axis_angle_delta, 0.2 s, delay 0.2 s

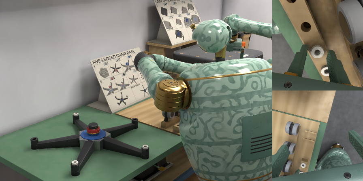R 477 -330 273, 18 -14 -97, -64 -77 0, 110. L 415 -94 54, 1 0 -100, 97 -22 1, 36. Base. Camera -994 944 758, 84 -43 -32, -45 -89 0

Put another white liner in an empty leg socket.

right position: 0.0 0.0 0.0
left position: 0.0 0.0 -0.5; rotation: -0.90 -0.44 -0.04 0.1
base: 0.0 0.0 0.0
